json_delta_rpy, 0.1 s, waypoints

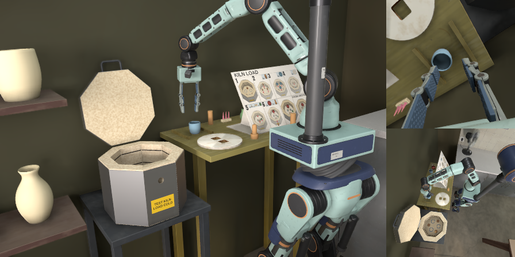R 508 286 1047, 9 0 -100, 22 98 2, 49. Base. Camera -823 891 1370, 87 -40 -28, -43 -90 -5

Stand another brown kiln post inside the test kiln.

{"arm": {"position": {"x": 25.5, "y": -42.5, "z": 0.0}, "rotation": {"roll": -0.8, "pitch": -1.2, "yaw": 4.3}}, "base": {"forward": 0.4, "left": 0.6, "turn_left": 0.0}}
